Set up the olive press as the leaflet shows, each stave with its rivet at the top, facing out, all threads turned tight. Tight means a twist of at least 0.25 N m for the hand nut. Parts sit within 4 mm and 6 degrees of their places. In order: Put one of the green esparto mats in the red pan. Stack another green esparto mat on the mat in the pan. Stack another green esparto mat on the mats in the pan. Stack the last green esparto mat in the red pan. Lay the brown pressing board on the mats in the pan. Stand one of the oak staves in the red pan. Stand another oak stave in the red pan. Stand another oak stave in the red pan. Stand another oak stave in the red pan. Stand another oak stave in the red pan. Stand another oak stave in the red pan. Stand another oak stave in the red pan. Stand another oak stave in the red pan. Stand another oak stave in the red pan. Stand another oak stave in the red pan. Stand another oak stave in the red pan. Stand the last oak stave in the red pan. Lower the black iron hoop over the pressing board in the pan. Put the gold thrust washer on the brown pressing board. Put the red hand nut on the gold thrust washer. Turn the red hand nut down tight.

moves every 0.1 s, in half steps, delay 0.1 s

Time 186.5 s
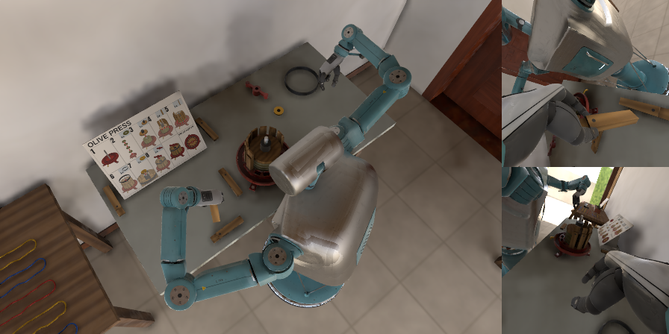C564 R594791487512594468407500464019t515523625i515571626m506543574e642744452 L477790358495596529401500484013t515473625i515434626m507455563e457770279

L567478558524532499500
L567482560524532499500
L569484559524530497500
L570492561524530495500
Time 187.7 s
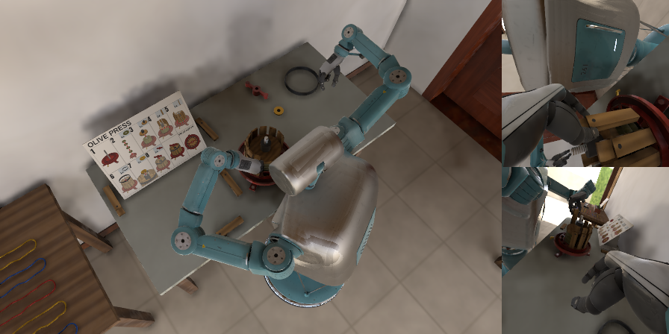C564 R594791487512594468407500464019t515523625i515571626m506543574e642744452 L516790397528575560408502540013t515473625i515434626m507455563e459780320

hold
hold
hold
hold
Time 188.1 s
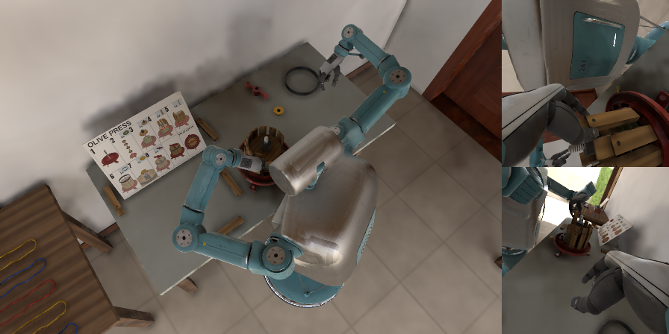C564 R594791487512594468407500464019t515523625i515571626m506543574e642744452 L516791398528575560408502540013t515473625i515434626m507455563e459780321

L500502500500502502500
L502504502502504502500
L502508502502504500500
L500512502
L500514500500502500500
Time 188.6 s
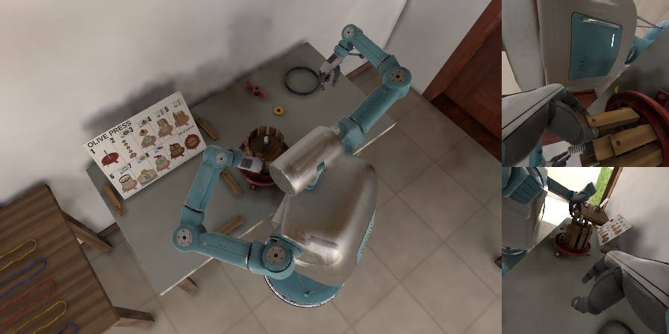C564 R594791487512594468407500464019t515523625i515571626m506543574e642744452 L516792398529575560409501542013t515473625i515434626m507455563e459782321

L500514500
L500514500
L500512500
hold
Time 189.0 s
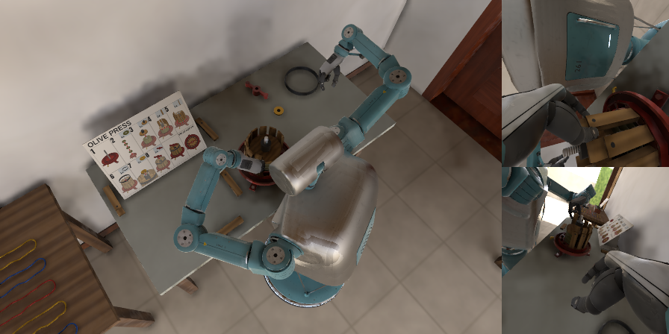C564 R594791487512594468407500464019t515523625i515571626m506543574e642744452 L516795398529575560409501542013t515473625i515434626m507455563e459783321

hold
hold
L500506500
L500514500
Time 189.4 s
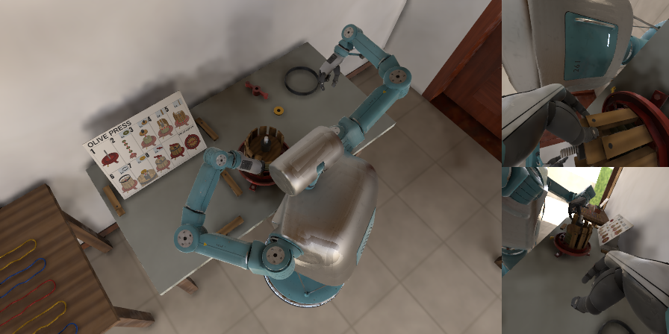C564 R594791487512594468407500464019t515523625i515571626m506543574e642744452 L516796398529575560409501542013t515473625i515434626m507455563e459783321

L500516500
L500516500t500493498i502508498
Lt500498499i501503499
Lt500501500i500499500
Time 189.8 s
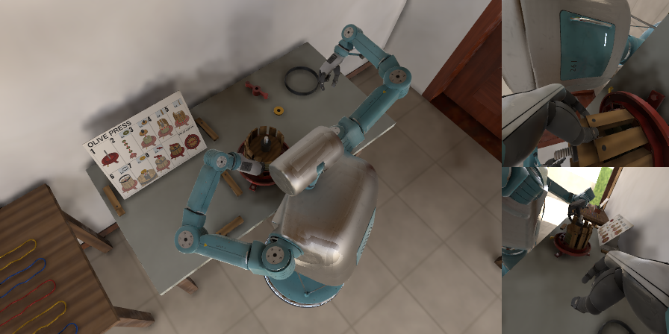C564 R594791487512594468407500464019t515523625i515571626m506543574e642744452 L516799398529574560409501542013t515473624i515434626m507455563e460786320

Lt500501500i499498500
Lt500501500i499498500
Lt500502500i500498500
Lt500505500i500495500m500500502
Lt500504500i500497500m500501506
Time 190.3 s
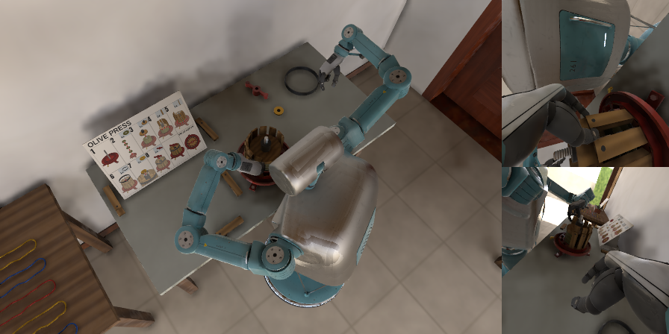C564 R594791487512594468407500464019t515523625i515571626m506543574e642744452 L516799398529575560409501542016t515475624i515432626m507455563e460786320

Lt500502500
Lm500500506
Lm500500502
Lm500500502
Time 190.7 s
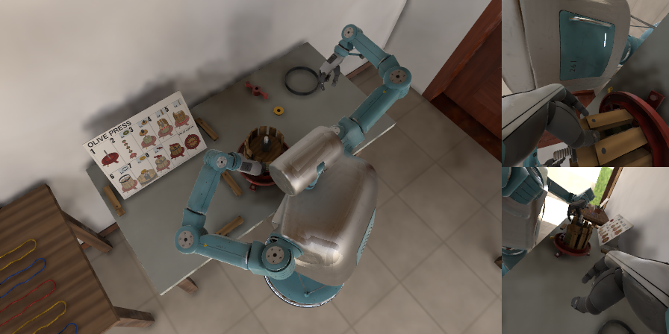C564 R594791487512594468407500464019t515523625i515571626m506543574e642744452 L516799398529575560409501542021t515478624i515429626m507456569e460786320

Lm499500502
hold
Lm500500502
Lm500500502
R487500499t501495500i500505500 L497498495m500500502
R464500495504496501500t501492500i500508500 L493492487
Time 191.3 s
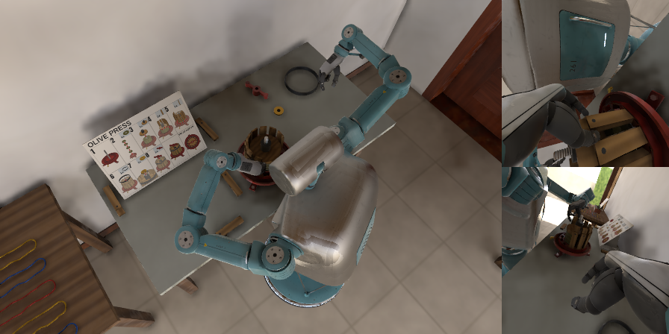C564 R593791487512594468407500464019t515523625i515571626m506543574e642744452 L516799398529575560409501542021t515478624i515428626m506457573e460786320

R435502491511494504500 L489480476t500499500
R408504488516490507500t500496500 L484464464
R391506486516488509500 L483452457498496500500e484472462
R385508487518490509500 L482450453496490501500e482464455
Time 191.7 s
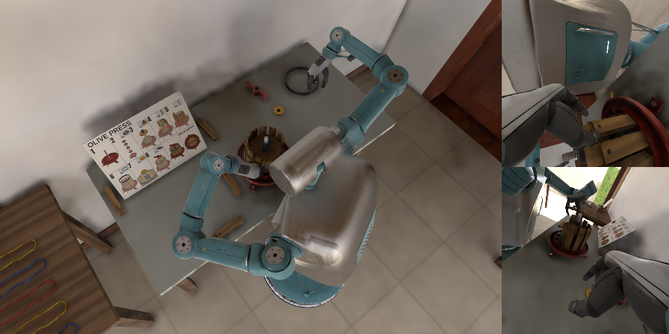C564 R578791485511597477409500458031t515515625i515579626m506543574e640745455 L514793392529575560409501542020t515478624i515428626m506457574e458784316

R387512485518490509500 L483458446493482504500
R387514485519488510500 L483472440487472505500
R387514485517488511500 L483484438482466504500
R387516487517488511500 L483490436482466504500
